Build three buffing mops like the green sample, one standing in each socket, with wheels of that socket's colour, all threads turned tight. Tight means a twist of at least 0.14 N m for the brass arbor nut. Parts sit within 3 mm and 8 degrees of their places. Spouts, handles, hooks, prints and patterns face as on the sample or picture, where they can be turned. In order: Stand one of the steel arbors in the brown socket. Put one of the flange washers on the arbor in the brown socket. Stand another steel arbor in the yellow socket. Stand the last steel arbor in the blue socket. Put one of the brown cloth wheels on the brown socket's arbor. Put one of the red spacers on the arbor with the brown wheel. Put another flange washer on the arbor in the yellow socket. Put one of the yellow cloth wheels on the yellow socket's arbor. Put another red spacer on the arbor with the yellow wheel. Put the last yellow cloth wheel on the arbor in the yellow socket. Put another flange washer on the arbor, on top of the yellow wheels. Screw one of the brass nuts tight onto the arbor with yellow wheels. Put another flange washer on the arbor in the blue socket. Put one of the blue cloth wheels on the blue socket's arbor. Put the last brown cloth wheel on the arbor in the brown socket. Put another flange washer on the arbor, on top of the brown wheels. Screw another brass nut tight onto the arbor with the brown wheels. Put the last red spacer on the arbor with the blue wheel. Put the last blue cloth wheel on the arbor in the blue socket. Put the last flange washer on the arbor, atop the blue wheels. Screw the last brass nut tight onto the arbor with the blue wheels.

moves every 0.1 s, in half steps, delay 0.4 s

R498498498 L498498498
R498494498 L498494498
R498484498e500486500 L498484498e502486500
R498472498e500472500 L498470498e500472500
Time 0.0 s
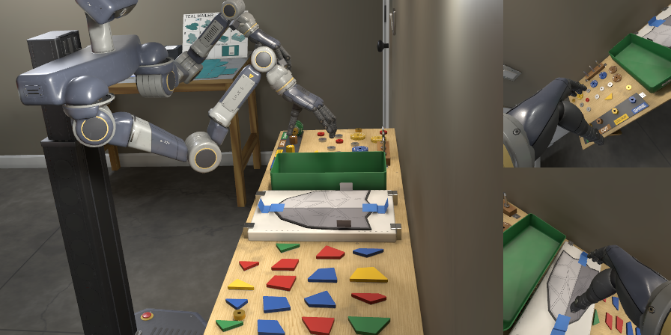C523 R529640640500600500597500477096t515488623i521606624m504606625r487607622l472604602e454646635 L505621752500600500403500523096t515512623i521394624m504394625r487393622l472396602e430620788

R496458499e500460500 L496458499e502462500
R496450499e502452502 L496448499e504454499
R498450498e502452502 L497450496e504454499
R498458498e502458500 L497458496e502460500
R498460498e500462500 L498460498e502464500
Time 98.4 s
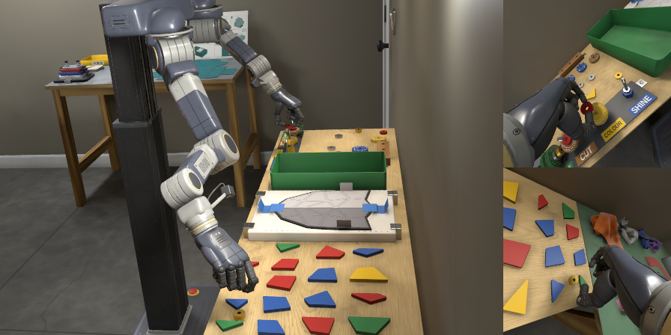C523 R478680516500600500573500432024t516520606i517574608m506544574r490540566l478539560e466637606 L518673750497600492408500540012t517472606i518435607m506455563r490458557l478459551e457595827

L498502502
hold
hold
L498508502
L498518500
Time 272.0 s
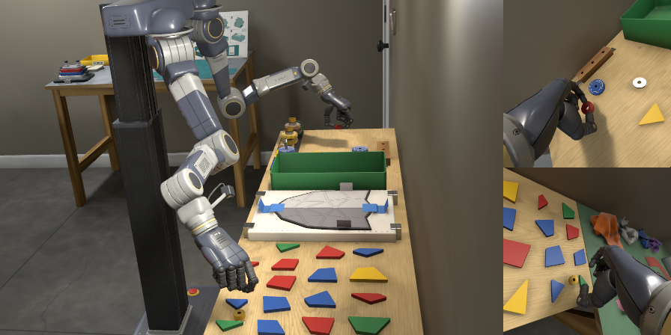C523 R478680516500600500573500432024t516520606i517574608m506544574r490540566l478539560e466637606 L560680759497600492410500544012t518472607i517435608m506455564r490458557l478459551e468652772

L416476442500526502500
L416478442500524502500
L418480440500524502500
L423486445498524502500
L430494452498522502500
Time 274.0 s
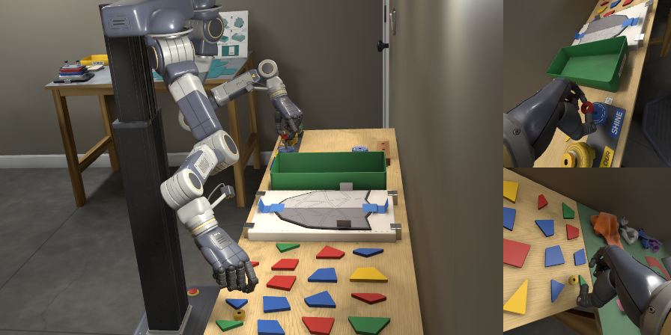C523 R478680516500600500573500432024t516520606i517574608m506544574r490540566l478539560e466637607 L514673725493600495440500580012t517472606i517435608m506455564r490458556l478459551e436652739

hold
L498500502
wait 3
L498508502
L498518502
L498524500
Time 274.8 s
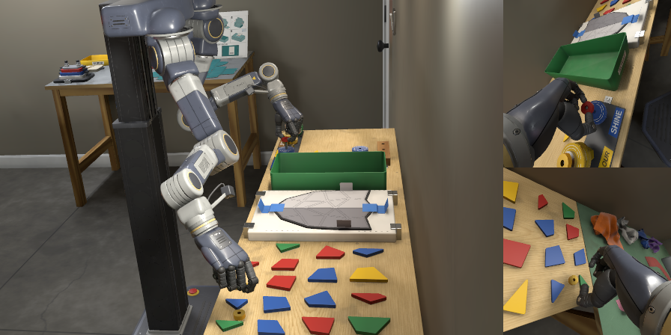C523 R478680516500600500573500432024t516520606i517574608m506544574r490540566l478539560e466637607 L514676725493600495440500580012t517472606i517435608m506455564r490458556l478459551e435652738

L498526502
L498524502
L498516502
L498508502
hold
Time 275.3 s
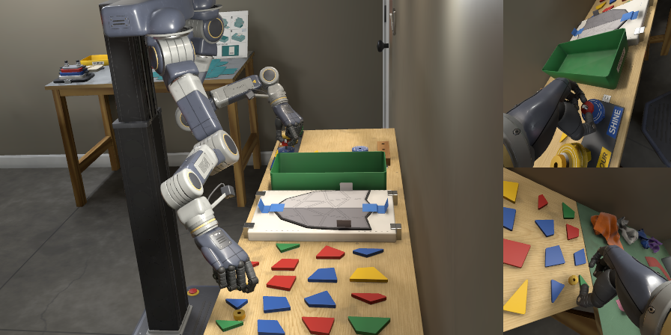C523 R478680516500600500573500432024t516520606i517574608m506544574r490540566l478539560e466637607 L514680725493600495440500580012t517472606i517435608m506455564r490458556l478459551e434651737

hold
Lt499499499i501505498
Lt500499500i500502500
Lt500501500i500499500
Lt500502500i500498500
Lt500504501i500496500
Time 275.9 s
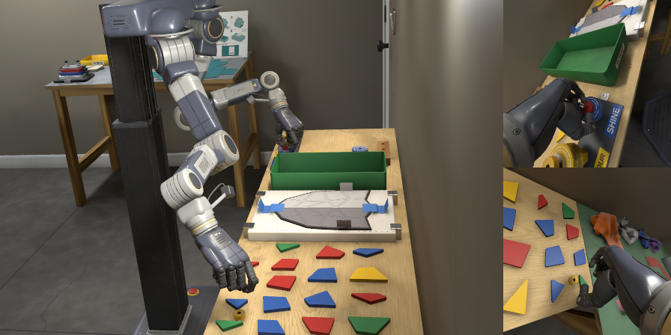C523 R478680516500600500573500432024t516520606i517574608m506544574r490540566l478539560e466637607 L514683725493600495440500580012t517472606i517435608m506455564r490458556l478459551e433651736

Lt499505501i499496499
Lt498510501i498489500m500501505r500501502l500501502
Lt497514509i498484510m500500506r500502506l500502505
Lm500500506r500500505l500501504
Lt497510508i499491508m500500506r500501503
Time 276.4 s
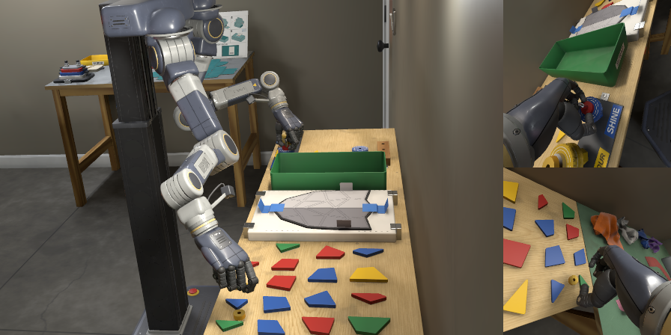C523 R478680516500600500573500432024t516520606i517574608m506544574r490540566l478539560e466637607 L514683725493600495440500580016t517474607i517433608m506455564r490458556l478459551e433651736

Lt499507504r500500502l501500502
Lt499503501r500500502
L498496502t501500500m500500501r500500502
L498482502t502499500r500500502l500500502
L500466502r500500502
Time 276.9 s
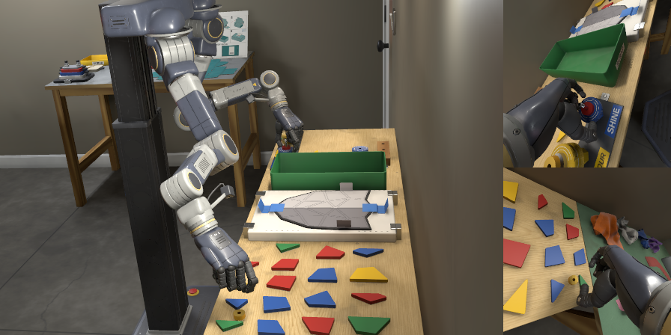C523 R477680516500600500573500432024t516520606i517574608m506544574r490540566l478539560e466637607 L514683725493600496440500580039t514489616i515415618m506456571r490459562l478460556e433651736

L509446504498498500500r500500502l500500502
L520438509
L548464520500496500500
L576496527500494500500
L589514531500494500500
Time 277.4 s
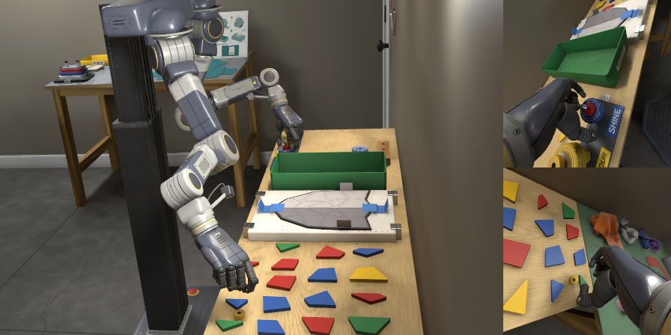C523 R478680516500600500573500432024t516520606i517574608m506544574r490540566l478539560e466637607 L514679725493600495440500580042t515492617i515414618m506456574r490459565l478461558e434651737

L591522532500492500500
L591524530498492498500
L589522531498492498500e566484563
L589522531500492498500
L589524531500494498500
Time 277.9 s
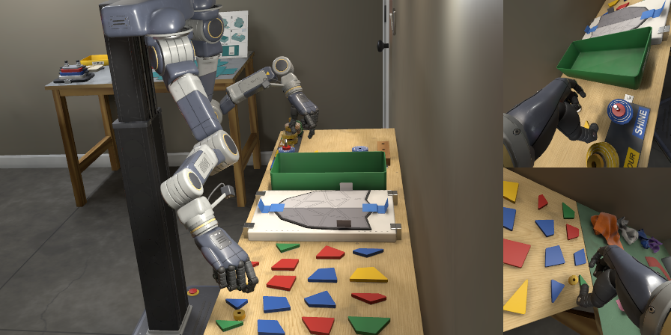C523 R478680516500600500573500432024t516520606i517574608m506544574r490540566l478539560e466637607 L530673730493600495437499578042t515491617i515414618m506456574r490459566l478461559e452656756

L591524530500494498500
L591524530500492498500
L582528528500492498500
L574530525499494496500
L550534517499496496500
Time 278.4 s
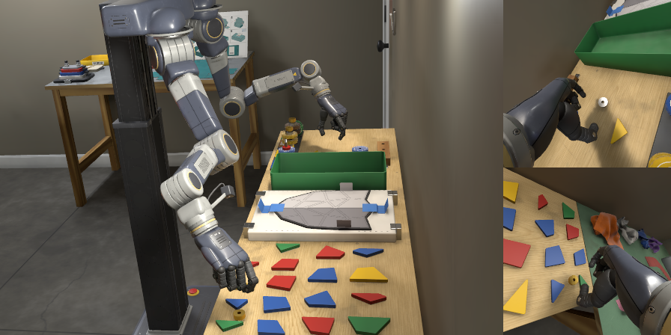C523 R478680516500600500573500432024t516520606i517574608m506544574r490540566l478539560e466637606 L556679738493600494432499573042t515491617i515414618m506456574r490459566l478461559e471651773

L526536512500498498500
L509526504
L500508502
L498500500
hold
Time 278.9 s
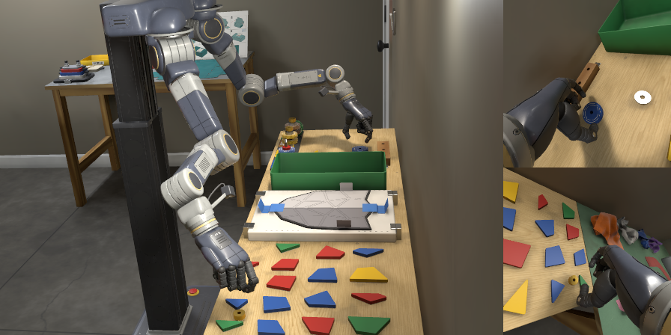C523 R478680516500600500573500432024t516520606i517574608m506544574r490540566l478539560e466637606 L577687745494600494428500569042t515491617i515414618m506456574r490459566l478461559e487643778

L498502500
L498510500
L500518502
L500522502
L498520502
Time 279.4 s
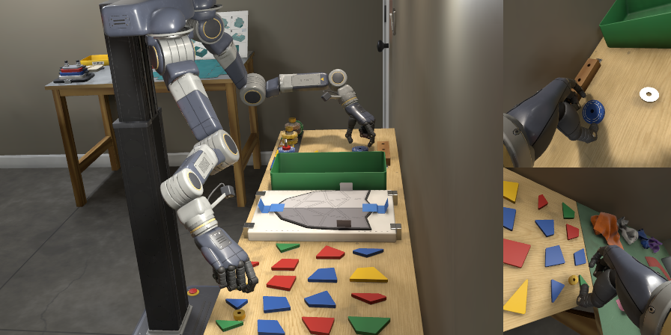C523 R478680516500600500573500432024t516520606i517574608m506544574r490540566l478539560e466637606 L579690746494600494427500569042t515491617i515414618m506456574r490459566l478461559e488643777

L496514501
L498508500
hold
hold
hold
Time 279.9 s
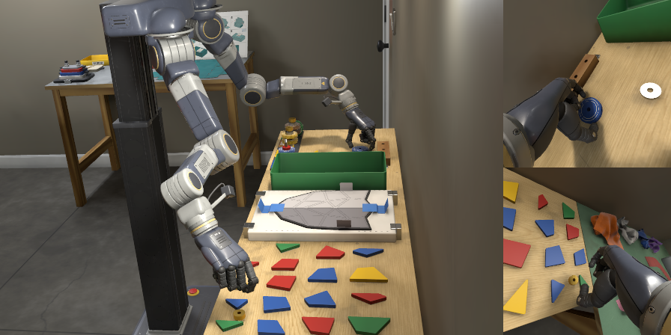C523 R478680516500600500573500432024t516520606i517574608m506544574r490540566l478539560e466637606 L579695746494600494427500569042t515491617i515414618m506456574r490459566l478461559e488643777

hold
L498504502t500495492i500505492
L498506502
L498506500t500496493i500505493
L498504500t501497497i501503498
Lt500498502i500503501
L498500502t500496502i501505501m500500497r500500497l501500498
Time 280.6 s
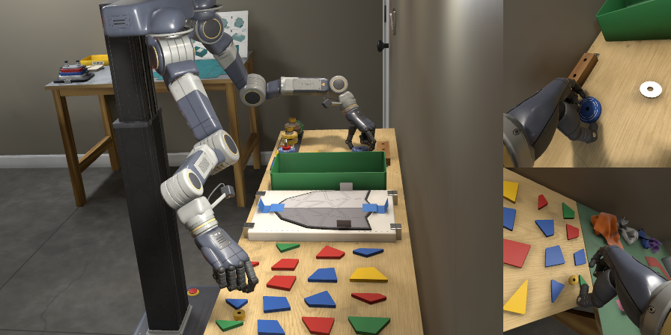C523 R478680516500600500573500432024t516520606i517574608m506544574r490540566l478539560e466637606 L579697746494600494427500569037t515489613i515418614m506456574r490459566l478461559e488643776

hold
Lt500495500i501505499m500500497r500500497l501500497
Lt500495499m500500497r500500497
Lm500500497l501500498
L498498500m500500497r500500497l500500498
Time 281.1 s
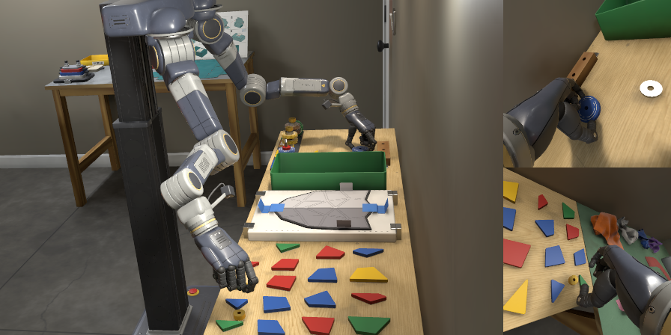C523 R478680516500600500573500432024t516520606i517574608m506544574r490540566l478539560e466637606 L579697746494600494427500569034t515486611i515420611m506456572r490459564l479461558e488643776

L496490501m500500497l500500498
L494476501m500500497r500500497l500500498
L485462497
L470452491500502500500m500500497r500499497l500499498
L445454486500506500500
L423460479500508500500
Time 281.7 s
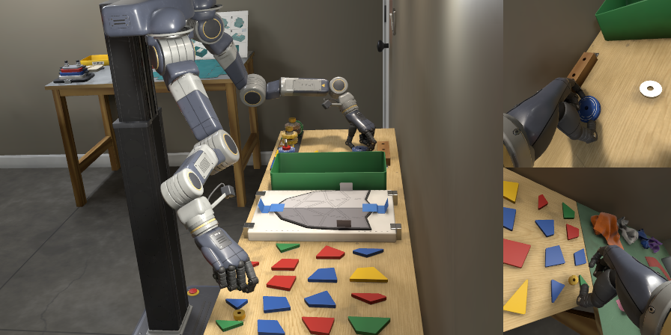C523 R478680516500600500573500432024t516520606i517574608m506544574r490540566l478539560e466637606 L579697746494600494427500569033t515486611i516421611m506456567r490459560l479460555e488644776

L410464473500506500500m500499499r499499499l500499499
L406466472500506502500
L405466470498508502500
L405466470498508502500
L406466472500508502500
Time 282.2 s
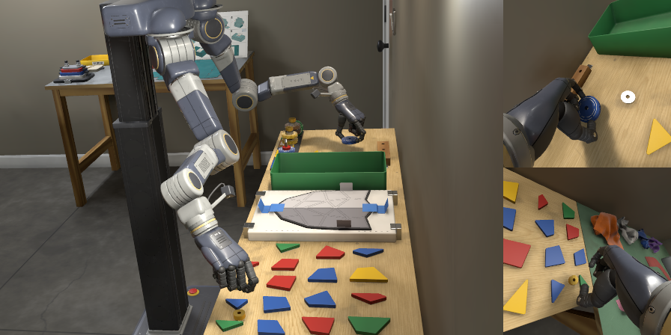C523 R478680516500600500573500432024t516520606i517574608m506544574r490540566l478539560e466637606 L567685742494600494430500571033t515486611i516421611m506456563r490459557l478459552e479648776

L406466472500508500500
L406466472500508500500
L408468472500508502500
L416474474500508502500
L427484480500506502500
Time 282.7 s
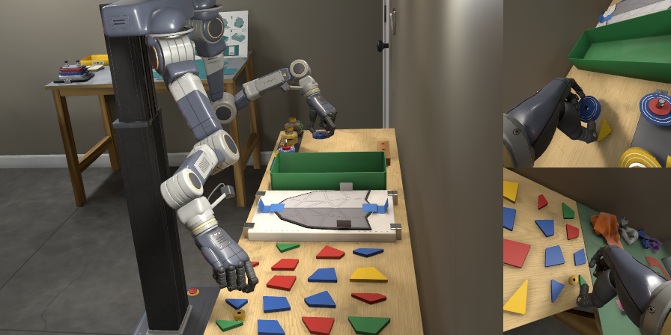C523 R478680516500600500573500432024t516520606i517574608m506544574r490540566l478539560e466637606 L541676734494600494434500575034t515486611i516421611m506455563r490458556l478459551e460655764

L447504487500504502500
L468518492t501495499r500499499
L485516497
Le498498488
L498500502
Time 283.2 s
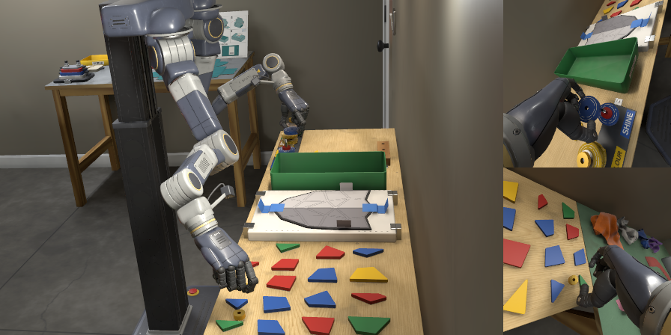C523 R478680516500600500573500432024t516520606i517574608m506544574r490540566l478539560e466637607 L518668726494600495439500579034t515486611i516421611m506455563r490458556l478459551e442655746

hold
hold
L498504502
L499508504
L499510504
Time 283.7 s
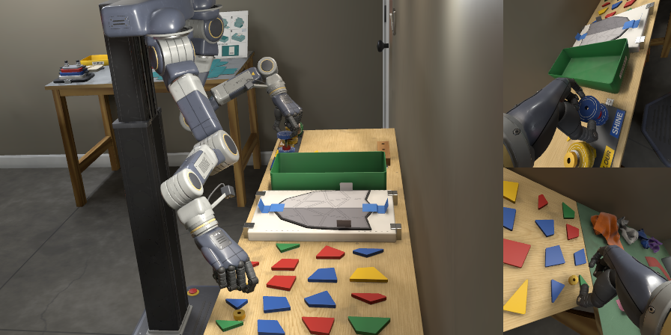C523 R478680516500600500573500432024t516520606i517574608m506544574r490540566l478539560e466637607 L514671725493600495440500580034t516486610i516421611m506455563r490457556l478459551e437653739

L498510502
L498510502
L498510502
L498506502
L498502502
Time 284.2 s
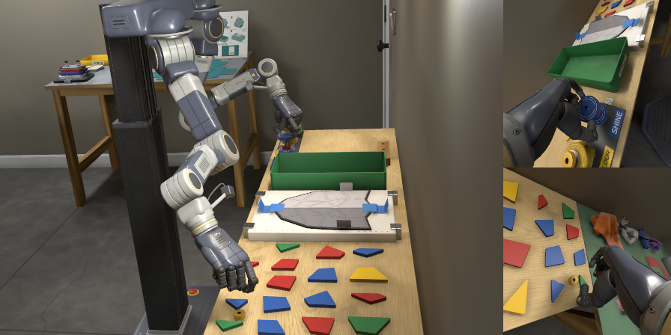C523 R478680516500600500573500432024t516520606i517574608m506544574r490540566l478539560e466637607 L514672725493600495440500580034t516486610i516421611m506455563r490457556l478459551e436652738

hold
hold
L498510502
L498522502
L498524502
L498522502
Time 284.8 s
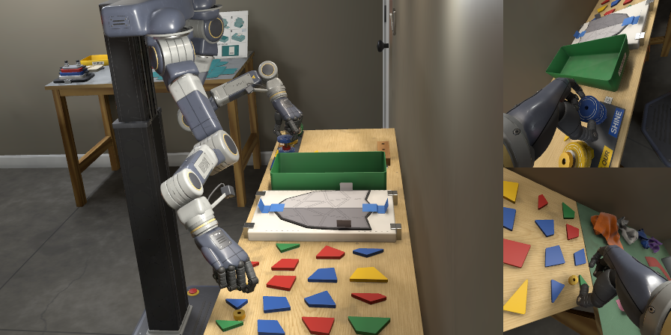C523 R478680516500600500573500432024t516520606i517574608m506544574r490540566l478539560e466637607 L514674725493600495440500580034t516486610i516421611m506455563r490457556l478459551e435652737

L498512502
hold
hold
hold
Lt500498500i500502500
